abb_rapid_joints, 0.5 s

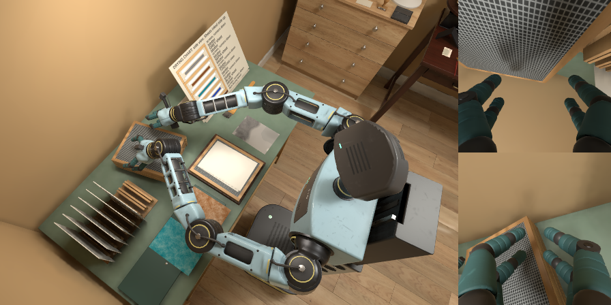R joints 89 10 -102 48 -120 38 -11, 774 -64 938, 78 13 -61, -15 -91 -39, 24, tips 18 -20 131, 19 20 131, -19 20 131, -19 -20 131. L joints 75 11 -71 56 29 -66 -20, 747 106 939, 73 13 -67, -30 94 -15, 89, tips 19 53 131, 19 -52 131, -19 -53 131, -19 53 131. Torso joints 643. Base. Camera 248 357 1853, 18 -42 -89, -89 -45 4
T_ROB_R: MoveAbsJ [89.1,9.9,-101.7,48.4,-120.5,38.0,-10.9], vmax, fine, tool0;
T_ROB_R: g_MoveTo 23.8;
T_ROB_R: Set_thumb [18.2,-19.8,131.2];
T_ROB_R: Set_index [18.6,20.2,131.1];
T_ROB_R: Set_middle [-18.6,20.1,130.8];
T_ROB_R: Set_ring [-18.6,-19.7,130.8];
T_ROB_L: MoveAbsJ [75.4,10.8,-70.7,56.0,29.1,-66.2,-20.2], vmax, fine, tool0;
T_ROB_L: g_MoveTo 89.0;
T_ROB_L: Set_thumb [18.6,52.8,131.2];
T_ROB_L: Set_index [18.6,-52.4,131.4];
T_ROB_L: Set_middle [-18.6,-53.1,131.1];
T_ROB_L: Set_ring [-18.6,52.7,131.4];
Set_torso [642.7];
Set_base [0.0,0.0,0.0];

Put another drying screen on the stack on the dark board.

T_ROB_R: MoveAbsJ [86.1,7.8,-102.6,45.4,-122.8,35.5,-9.0], vmax, fine, tool0;
T_ROB_R: g_MoveTo 24.1;
T_ROB_R: Set_thumb [18.2,-19.5,131.2];
T_ROB_R: Set_index [18.6,20.4,131.2];
T_ROB_R: Set_middle [-18.6,19.3,131.3];
T_ROB_R: Set_ring [-18.6,-19.7,130.7];
T_ROB_L: MoveAbsJ [73.1,9.3,-71.5,53.4,27.2,-63.4,-18.7], vmax, fine, tool0;
T_ROB_L: g_MoveTo 89.3;
T_ROB_L: Set_thumb [18.6,53.0,131.2];
T_ROB_L: Set_index [18.6,-52.7,131.3];
T_ROB_L: Set_middle [-18.6,-53.4,131.1];
T_ROB_L: Set_ring [-18.6,53.0,131.4];
